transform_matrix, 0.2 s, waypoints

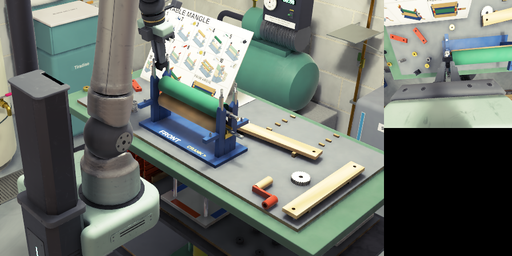R 418 240 232, 17 -1 -99, 0 -100 1, 10. Base. Camera -645 -963 904, 62 61 -50, 71 -70 2
matrix: 0.985 -0.001 0.171 0.418 0.000 -1.000 -0.006 0.240 0.171 0.006 -0.985 0.232; gripper: 0.010
base: 0.000 0.000 0.000

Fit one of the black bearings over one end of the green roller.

matrix: 0.985 -0.003 0.172 0.418 -0.002 -1.000 -0.005 0.240 0.172 0.004 -0.985 0.219; gripper: 0.000
